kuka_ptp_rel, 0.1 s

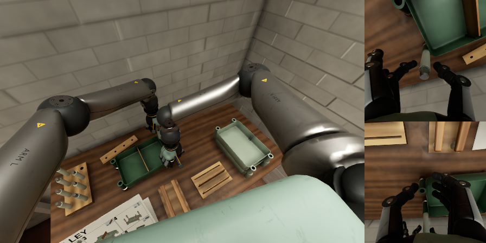R joints 83 19 -111 108 -70 -14 73, 411 -57 164, 0 1 -100, -26 97 1, 27, tips 0 -23 145, 23 22 147, 0 22 147, -23 21 146. L joints 83 -3 -111 52 -67 9 42, 598 -21 166, -2 -5 -100, 26 96 -5, 34, tips 0 26 144, 23 -88 140, 0 -25 146, -23 -88 140. Torso joints 812. Base. Camera 129 -22 832, 59 -17 -79, -28 -96 0

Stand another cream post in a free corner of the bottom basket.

R: PTP_REL {A1 0.08, A2 0.02, A3 0.06, A4 0.12, A5 -0.09, A6 0.05, A7 0.10}
R: GRIP(27.4)
L: PTP_REL {A1 2.94, A2 1.24, A3 -0.53, A4 3.65, A5 -0.42, A6 1.60, A7 2.22}
L: GRIP(38.0)
L: SET_thumb({thumb_x 0.0, thumb_y -1.3, thumb_z 0.4})
L: SET_index({index_x 0.0, index_y -3.2, index_z -2.6})
L: SET_ring({ring_x 0.0, ring_y -6.2, ring_z -4.7})
SET_torso({t1 -0.8})
